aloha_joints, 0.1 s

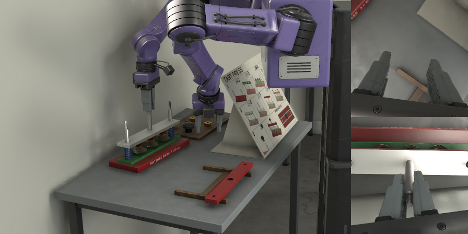R joints 103 27 60 96 78 78 -121, 498 -93 172, 0 0 -100, 30 95 0, 15. L joints 106 27 48 133 52 37 20, 300 2 133, 3 -42 -91, -100 -7 0, 54. Torso joints 829. Base. Camera 234 1738 723, 9 -95 -30, -100 -8 -4
[1.851, 0.474, 0.834, 2.317, 0.904, 0.649, 0.345, 0.57, 1.804, 0.476, 1.055, 1.680, 1.366, 1.358, -2.112, 0.16, 0.829, 0.000, 0.000, 0.000]

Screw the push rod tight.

[1.851, 0.474, 0.834, 2.317, 0.904, 0.649, 0.346, 0.57, 1.783, 0.487, 1.081, 1.680, 1.337, 1.380, -1.531, 0.00, 0.829, 0.000, 0.000, 0.000]
